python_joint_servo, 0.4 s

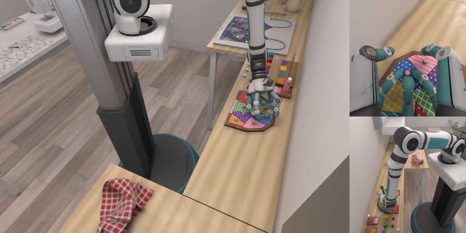R joints -10 66 100 103 -50 126, 554 -104 31, 11 -73 -67, -66 45 -60, 50, tips 0 -59 146, 57 -18 147, 12 16 147, 13 -17 93, -19 -7 147. Torso joints 861. Base. Camera 298 -751 714, -12 67 -73, 99 10 -8
arm.servo_j([-0.169, 1.156, 1.750, 1.796, -0.865, 2.202])
arm.gripper.move(0.050)
arm.move_thumb(0.000, -0.059, 0.146)
arm.move_index(0.057, -0.018, 0.147)
arm.move_middle(0.012, 0.016, 0.147)
arm.move_ring(0.013, -0.017, 0.093)
arm.move_little(-0.019, -0.007, 0.147)
torso.move(0.861)
base.move(0.000, 0.000, 0.000)

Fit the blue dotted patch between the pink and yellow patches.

arm.servo_j([-0.167, 1.113, 1.781, 1.804, -0.867, 2.186])
arm.gripper.move(0.051)
arm.move_index(0.056, -0.019, 0.147)
arm.move_little(-0.019, -0.006, 0.146)
